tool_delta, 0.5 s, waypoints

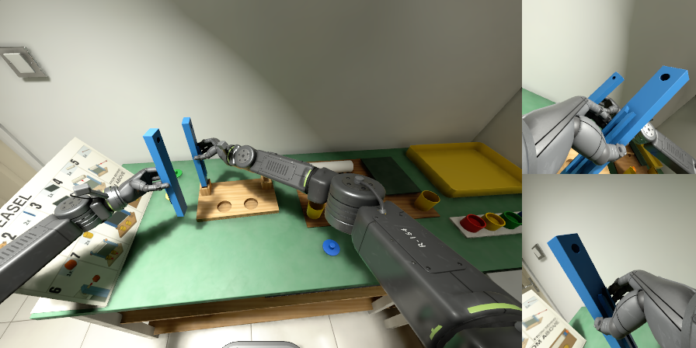R -209 411 507, -93 36 -7, -11 -9 99, 31, tips 13 19 104, 19 63 106, 3 62 105, -10 60 102, -23 58 92. L -244 377 355, 100 0 0, 0 0 -100, 30, tips 15 -16 105, 17 -60 106, 3 -59 105, -10 -58 102, -23 -57 92. Base. Head 0 45. Camera 625, 0 71 71, 100 0 0

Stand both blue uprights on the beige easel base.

R471497512500500500485t501521493i500489498m501491497r500499500l500500500 L500500500500500500485t501474493i501512498m500509498r500502500l500499500 B500500500 E499500
